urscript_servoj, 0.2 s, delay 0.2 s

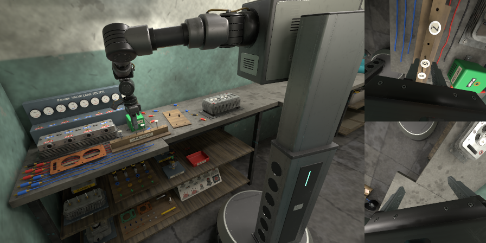R joints 123 35 -127 123 -62 14 -158, 450 -260 1102, 0 0 -100, 48 88 0, 110. L joints 90 90 -121 93 -59 -1 17, 294 658 902, 0 0 -100, 97 26 0, 31. Torso joints 839. Base. Camera -598 597 1341, 87 -19 -45, -24 -97 -6
servoj([2.1456, 0.6059, -2.2151, 2.1520, -1.0765, 0.2377, -2.7633]) # right
rq_move(0) # right
servoj([1.5653, 1.5775, -2.1068, 1.6178, -1.0300, -0.0221, 0.2941]) # left
rq_move(184) # left
set_torso([0.839])
set_base([0.000, 0.000, 0.0000])

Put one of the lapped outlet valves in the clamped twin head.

servoj([1.5569, 1.5728, -2.1130, 1.6122, -1.0144, -0.0197, 0.2939]) # left
rq_move(255) # left
set_base([0.000, 0.000, 0.0001])
